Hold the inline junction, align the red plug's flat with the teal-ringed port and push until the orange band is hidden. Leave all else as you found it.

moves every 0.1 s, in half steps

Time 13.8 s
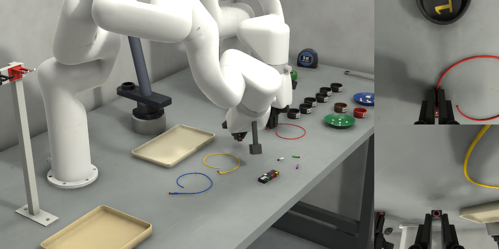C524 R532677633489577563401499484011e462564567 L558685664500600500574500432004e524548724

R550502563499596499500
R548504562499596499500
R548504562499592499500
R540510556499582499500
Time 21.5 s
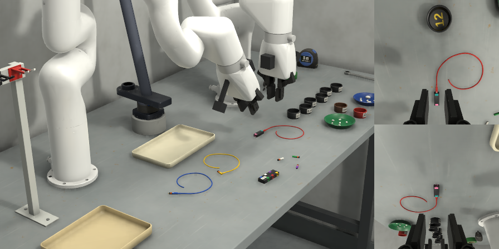C524 R539663642532588535426500567027e443549599 L560663665500600500574500432020e508559748

hold
hold
hold
hold
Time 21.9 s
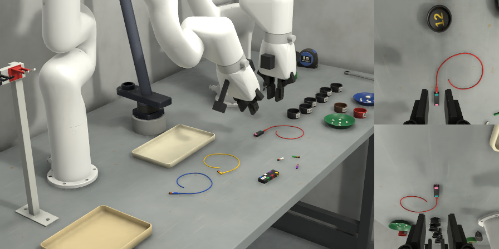C524 R539663642532588535426500567027e443549599 L560663665500600500574500432020e508559748

done
